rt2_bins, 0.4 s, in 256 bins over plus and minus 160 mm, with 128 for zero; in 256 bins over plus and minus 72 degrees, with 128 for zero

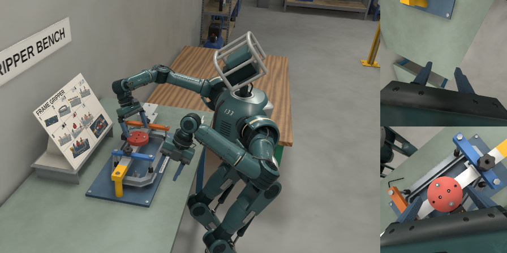R 502 -91 186, -24 37 -90, 82 57 1, 110. L 482 344 259, 40 4 -91, -82 46 -34, 55. Base. Camera 779 1351 1086, -30 -80 -51, -95 32 5

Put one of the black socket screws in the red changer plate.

0 128 128 146 128 128 128 0 128 128 128 128 128 128 126 128 128 128
